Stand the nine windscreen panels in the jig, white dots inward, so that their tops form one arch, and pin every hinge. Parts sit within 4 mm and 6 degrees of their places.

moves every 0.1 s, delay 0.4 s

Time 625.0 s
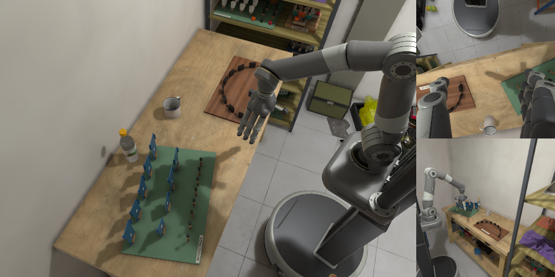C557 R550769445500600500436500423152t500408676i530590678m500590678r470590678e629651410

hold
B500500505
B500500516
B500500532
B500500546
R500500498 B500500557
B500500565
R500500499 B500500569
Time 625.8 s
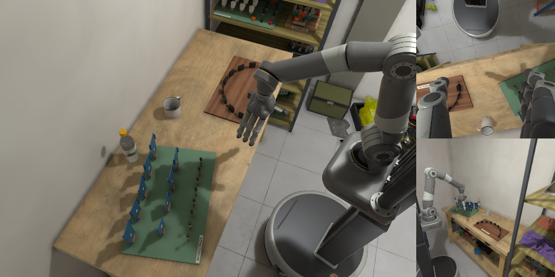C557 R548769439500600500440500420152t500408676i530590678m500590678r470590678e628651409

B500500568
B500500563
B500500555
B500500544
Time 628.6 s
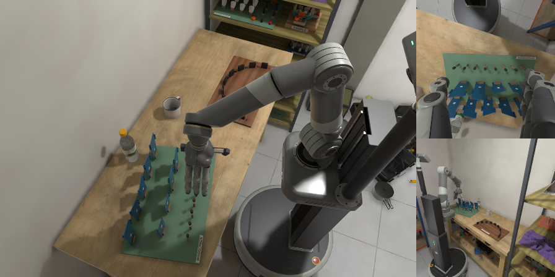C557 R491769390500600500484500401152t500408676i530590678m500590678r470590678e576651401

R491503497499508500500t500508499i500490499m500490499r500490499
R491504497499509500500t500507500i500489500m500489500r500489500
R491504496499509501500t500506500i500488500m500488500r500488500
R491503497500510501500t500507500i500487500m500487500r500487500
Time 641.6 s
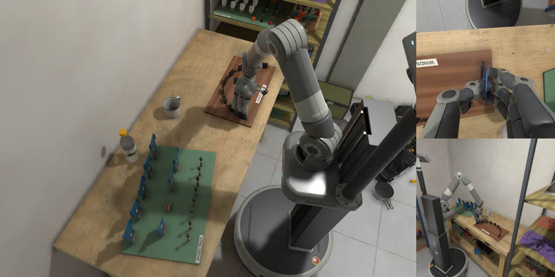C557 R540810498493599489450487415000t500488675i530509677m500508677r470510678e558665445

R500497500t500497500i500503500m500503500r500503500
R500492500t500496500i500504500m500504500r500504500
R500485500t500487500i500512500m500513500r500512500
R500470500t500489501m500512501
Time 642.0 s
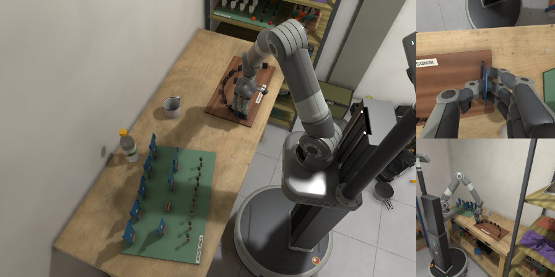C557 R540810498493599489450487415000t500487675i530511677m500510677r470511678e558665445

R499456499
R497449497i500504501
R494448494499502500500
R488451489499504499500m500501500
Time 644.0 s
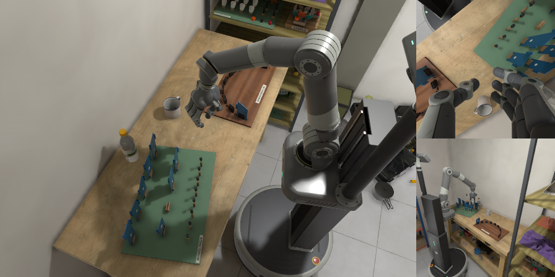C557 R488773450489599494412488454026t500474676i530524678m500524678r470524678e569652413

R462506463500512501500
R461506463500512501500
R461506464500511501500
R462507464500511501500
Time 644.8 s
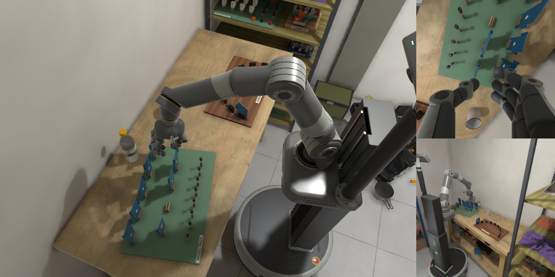C557 R454778417488599499401488489026t500474676i530524678m500524678r470524678e547663398

R466517468500509501500
R474520476500507501500
R482521484500504501500
R491517492499502501500
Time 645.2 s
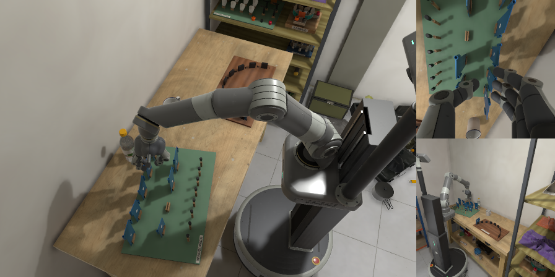C557 R437783401488599501401488506026t500474676i530524678m500524678r470524678e535675388

R496512497
hold
hold
hold
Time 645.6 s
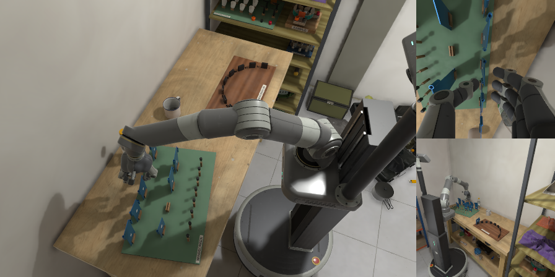C557 R428792393488599502402488514026t500474676i530524678m500524678r470524678e527684383

hold
R500513501t500504500i500495500m500496500r500496500
R500526501t500505500m500495500r500495500
R500528501i500494500m500495500
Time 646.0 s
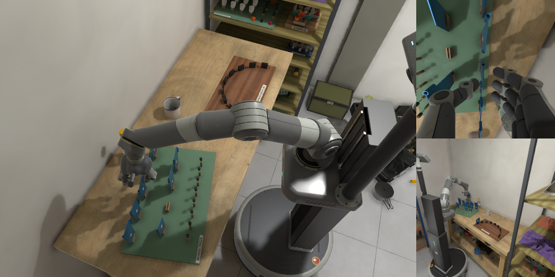C557 R428793393487599502402487514026t500474676i530524678m500524678r470524678e527685383

R500521501t500505500i500494500m500495500r500495500
R501512500t500505500i500494500m500495500r500495500
R501507500t500505500i500494500m500495500r500495500
Rt500505500i500494500m500495500r500495500
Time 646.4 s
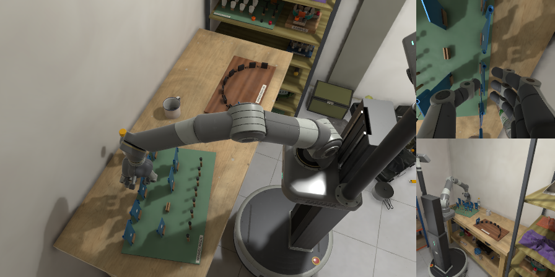C557 R428802393488599502402488514019t500478676i530519678m500520678r470520678e524688383

Rt500505500i500494500m500495500r500495500
Rt500505500i500494500m500495500r500495500
Rt500505500m500495500r500495500
Rt500501500i500498499m500499500r500499500
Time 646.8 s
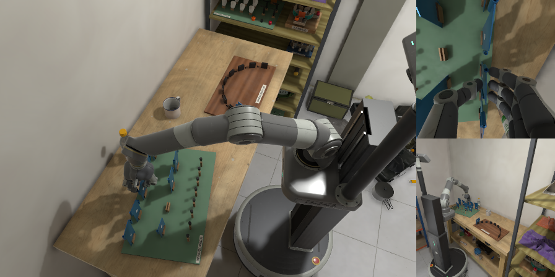C557 R428806393487599502402487514008t500483676i530513678m500514678r470515678e523690383

R500498500t500507497i500495498m500498499r500497498
R500492500t500513494i500492496m500495497r500493497
R500485500t500517491i500490495m500493496r500491495
R500478500t500516492r500491496
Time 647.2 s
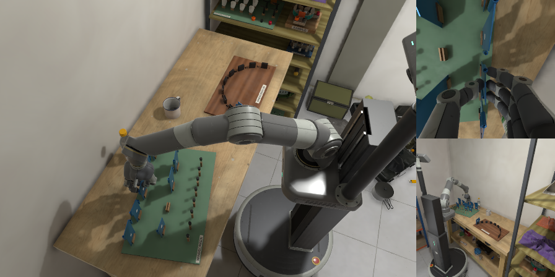C557 R428805393487599501402487514000t500486677i530509679m500509678r470512679e523690383

R500476500t500516492i500489495m500494497r500490496
R500485500i500489496m500494498
R500496500
hold
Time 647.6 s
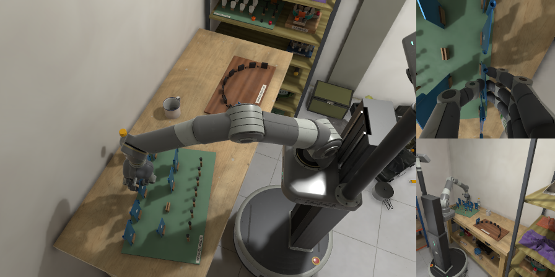C557 R428799393487599501402487514000t500488675i530509678m500508677r470511678e525687384

hold
R501491501
R501480500
R500465500
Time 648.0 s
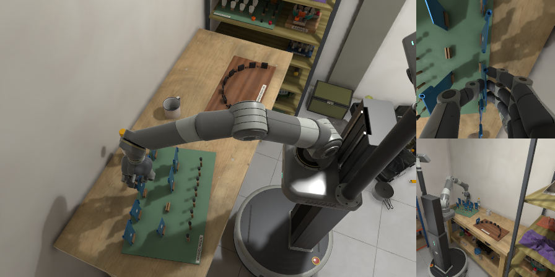C557 R428796393487599501402487514000t500488675i530509678m500508677r470512678e526686384

R500454500
R502447503500499500500
R505448507500498499500e514484503
R510451515500497499500e515483507
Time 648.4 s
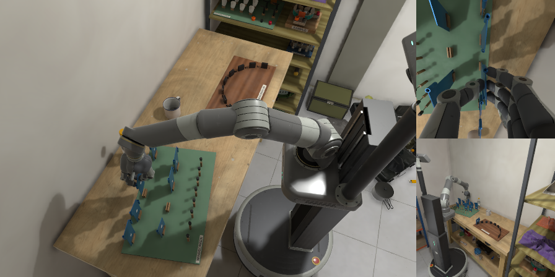C557 R428787393487599501402487514000t500488675i530509679m500508677r470511678e529682384

R515457522499495500500
R521467533499494500500
R527479540499492499500
R529493544498491499500
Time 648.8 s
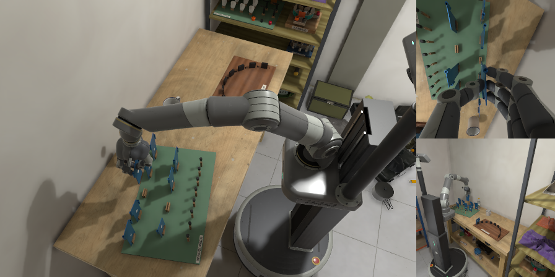C557 R430764396487599501401487511000t500488675i530509679m500508677r470511678e535674387

R529503545498491499500
R529508545498491499500
R529511544498491499500
R530512544499491499500
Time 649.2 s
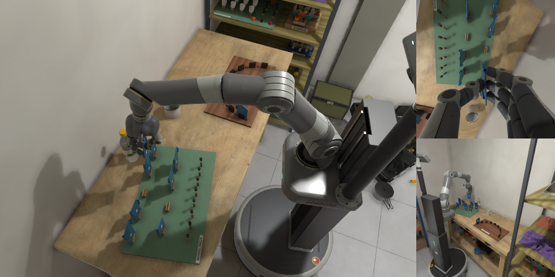C557 R441754413487599497401487500000t500488675i530509679m500508677r470511678e545665397

R530512544499491499500
R529511544498491499500
R529511544498491499500e503499516
R529512545499491499500
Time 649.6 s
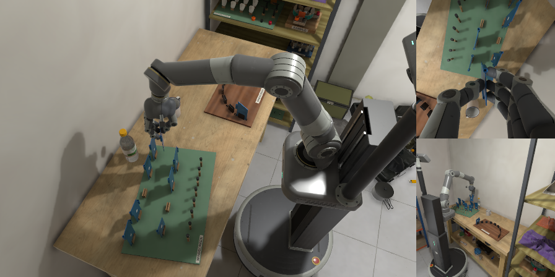C557 R455759433488599493402487486000t500488675i530509679m500508677r470511678e551660406

R529512544499491499500
R529511544499491499500
R530512544498491499500
R530512544498491498500
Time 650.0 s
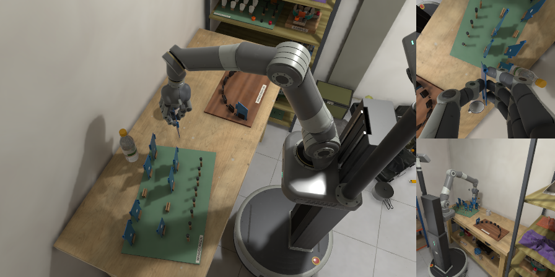C557 R468764453490599488405488472000t500488675i530509679m500508677r470511678e553659414

R529512544499492498500
R530513543499492499500
R531513542499492499500
R533513541500493499500
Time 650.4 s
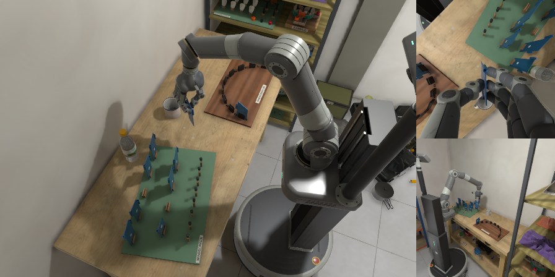C557 R481769472494599484409488459000t500488675i530509679m500508677r470511678e553661423

R533514540500494499500e498508520
R536515537500495499500e498508520
R538516534500496499500e502507520
R540518530500498500500e504505519
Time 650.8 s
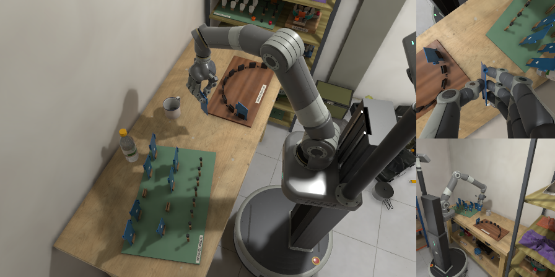C557 R495775491497598482415488449000t500488675i530509679m500508677r470511678e552664434

R539519527
R533518521
R525516516
R516512510
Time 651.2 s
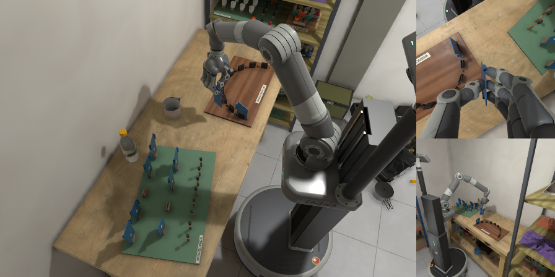C557 R512783507499598481418488444000t500488675i530509679m500508677r470511678e553667443

R509509505
R503507502
R500505500t500515493i500488495m500495498r500489496
R500503500
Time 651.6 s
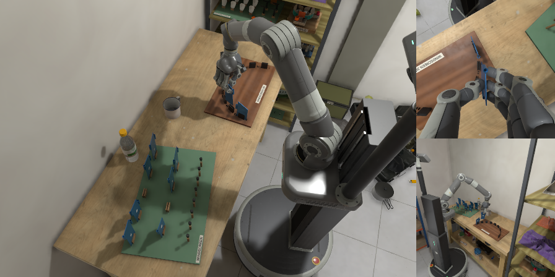C557 R524790514499598481418488444000t500488675i530509679m500508677r470511678e554669449

R500502500
hold
hold
hold
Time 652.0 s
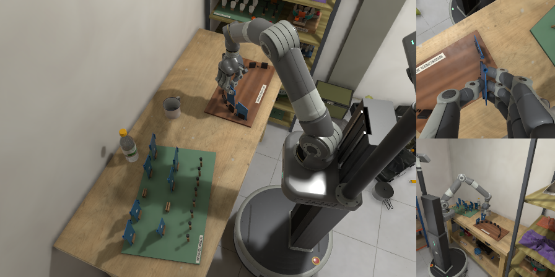C557 R525793515499598482418489444000t500488675i530508678m500508677r470511678e554670450

R500501499499500500500
R500503498498500500500
R501504499498500500500
R501505499
R501507499
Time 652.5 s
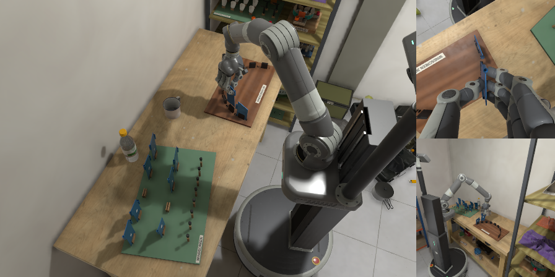C557 R524793514499598481418488444000t500488675i530508678m500508677r470511678e554670450

R501510498
R501513497
R501514497
R501512499
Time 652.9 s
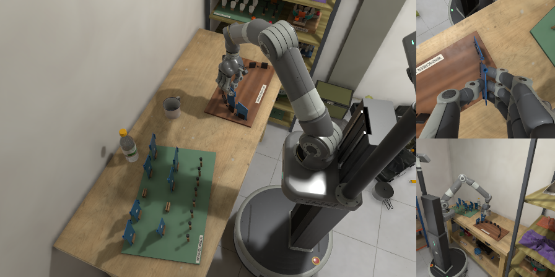C557 R525795514499598479418487444000t500488675i530508678m500508677r470511678e553672452

R501509500
R501505500502500502500
R501502498504500503500
R505503494507500505500
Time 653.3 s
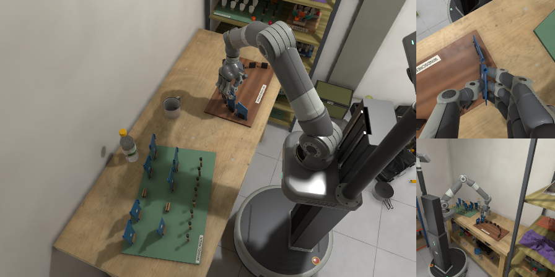C557 R525801513499598479418487444000t500488675i530508678m500508677r470511678e552673453

R508507490509500507500
R506504492507500505500
hold
hold
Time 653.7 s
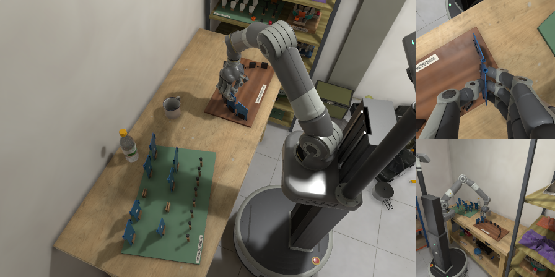C557 R526804512495599485418487444000t500488675i530508678m500508677r470511678e554671451

hold
Rt500511495i500491496m500496499r500492497
R500500500t500504499i500497499m500499500r500497499
R499498500t500499500i500501500m500501500r500501500
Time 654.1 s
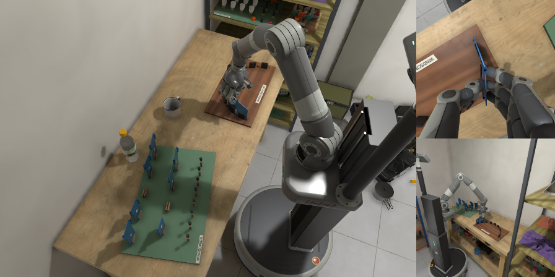C557 R528804510490599491419487443000t500488675i530508678m500508677r470511678e557667449

R500497500t500498500i500502500m500502500r500502500
R500492500t500497500i500503500m500504500r500504500
R500484500t500496500i500504500m500505500r500504500
R500468500t500488500i500515500m500513501r500511500
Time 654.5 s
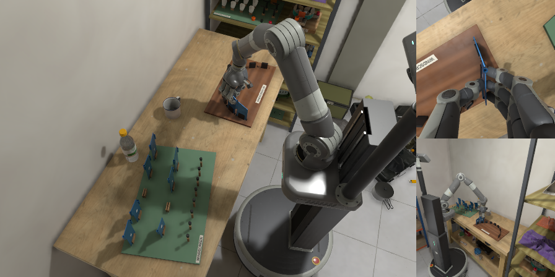C557 R528804510490599491419487443000t500486676i530509679m500508677r470512678e557667448

R499453499t500490500i500513500r500509500e514484479
R497446496500501500500m500510501e516483476
R494447492500502500500i500504499m500505500e518484476
R488451485499504500500
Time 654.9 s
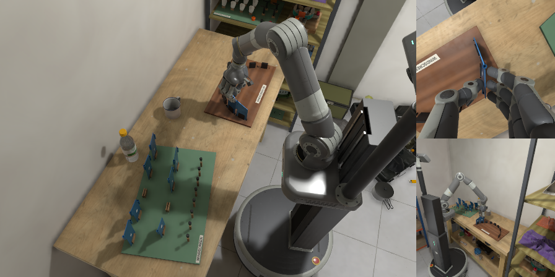C557 R528796510490599491419487443009t500482676i530514679m500514677r470517678e560664445

R481457476499506500500
R474468467500508499500
R470479461500510499500
R467491458499511500500
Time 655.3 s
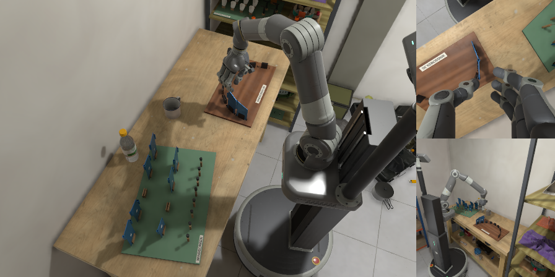C557 R525773507489599492417486446026t500474676i530524678m500524678r470524678e568656434

R466499457499511500500
R466504457500511500500
R466507457500511500500
R467508457500511500500
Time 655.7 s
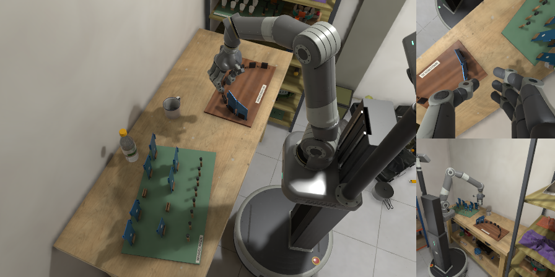C557 R512763490488599494410487458027t500474676i530524678m500524678r470524678e574652423

R467508457500511500500
R466508457500511501500
R466507457500511501500
R467507457500511501500
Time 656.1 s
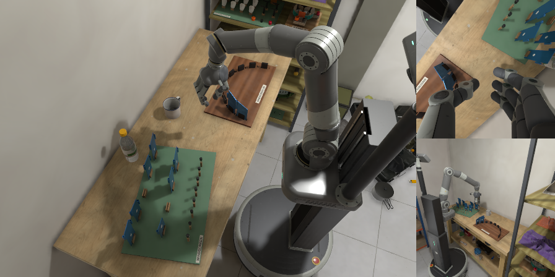C557 R497765471488599496404488475027t500474676i530524678m500524678r470524678e573652418

R467509457500511501500
R467512458500511500500
R467514459500511500500e476509483
R470520461500510501500e474511482
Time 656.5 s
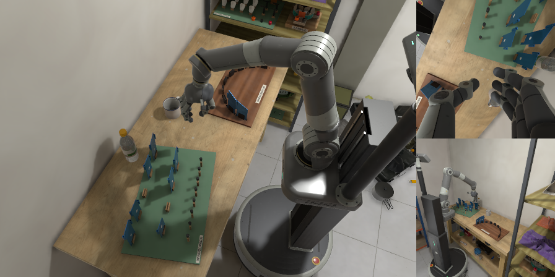C557 R482769452487599499401487491027t500474676i530524678m500524678r470524678e568653413

R474526465500509501500
R482529477500506501500
R490530489500503501500
R497523497
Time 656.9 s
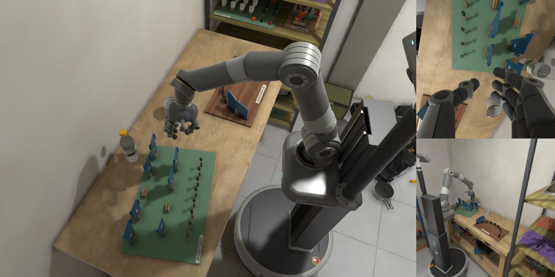C557 R467776433488599501401488508027t500474676i530524678m500524678r470524678e557657406

R500514500
R501506501
hold
hold
